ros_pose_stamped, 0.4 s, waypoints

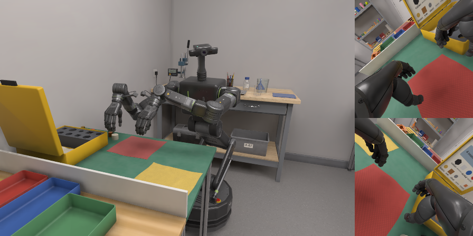R 623 -234 897, 0 3 -100, 94 35 1, 65, tips 15 7 124, 21 87 125, 4 87 125, -13 88 122, -27 87 110. L 579 -77 898, 1 -11 -99, -100 -4 0, 64, tips 15 -7 124, 21 -87 125, 4 -87 125, -12 -87 122, -28 -90 109. Base. Camera 1434 680 1307, -81 -51 -29, -54 84 2
right_pose: {position: {x: 0.6235, y: -0.2343, z: 0.8968}, orientation: {x: -0.571, y: -0.821, z: -0.012, w: 0.010}}
right_gripper: {position: 0.0655}
right_thumb: {thumb_x: 0.0145, thumb_y: 0.0067, thumb_z: 0.1242}
right_index: {index_x: 0.0210, index_y: 0.0873, index_z: 0.1251}
right_middle: {middle_x: 0.0037, middle_y: 0.0870, middle_z: 0.1251}
right_ring: {ring_x: -0.0125, ring_y: 0.0875, ring_z: 0.1219}
right_little: {little_x: -0.0267, little_y: 0.0868, little_z: 0.1099}
left_pose: {position: {x: 0.5788, y: -0.0773, z: 0.8983}, orientation: {x: 0.721, y: -0.691, z: 0.041, w: 0.036}}
left_gripper: {position: 0.0644}
left_thumb: {thumb_x: 0.0149, thumb_y: -0.0073, thumb_z: 0.1241}
left_index: {index_x: 0.0209, index_y: -0.0866, index_z: 0.1253}
left_middle: {middle_x: 0.0040, middle_y: -0.0867, middle_z: 0.1253}
left_ring: {ring_x: -0.0124, ring_y: -0.0873, ring_z: 0.1219}
left_little: {little_x: -0.0279, little_y: -0.0898, little_z: 0.1089}
base: {forward: 0.0000, left: 0.0000, turn_left: 0.000}

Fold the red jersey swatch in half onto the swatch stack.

right_pose: {position: {x: 0.6015, y: -0.2270, z: 0.8774}, orientation: {x: -0.572, y: -0.820, z: -0.017, w: 0.020}}
right_gripper: {position: 0.0791}
right_thumb: {thumb_x: 0.0151, thumb_y: 0.0004, thumb_z: 0.1243}
right_index: {index_x: 0.0210, index_y: 0.0935, index_z: 0.1252}
right_middle: {middle_x: 0.0037, middle_y: 0.0925, middle_z: 0.1251}
right_ring: {ring_x: -0.0125, ring_y: 0.0940, ring_z: 0.1219}
right_little: {little_x: -0.0278, little_y: 0.0949, little_z: 0.1068}
left_pose: {position: {x: 0.5638, y: -0.0664, z: 0.8782}, orientation: {x: 0.719, y: -0.694, z: 0.034, w: 0.028}}
left_gripper: {position: 0.0779}
left_thumb: {thumb_x: 0.0150, thumb_y: -0.0006, thumb_z: 0.1241}
left_index: {index_x: 0.0210, index_y: -0.0924, index_z: 0.1254}
left_middle: {middle_x: 0.0040, middle_y: -0.0929, middle_z: 0.1253}
left_ring: {ring_x: -0.0124, ring_y: -0.0932, ring_z: 0.1219}
left_little: {little_x: -0.0279, little_y: -0.0934, little_z: 0.1078}
base: {forward: 0.0001, left: -0.0001, turn_left: 0.000}
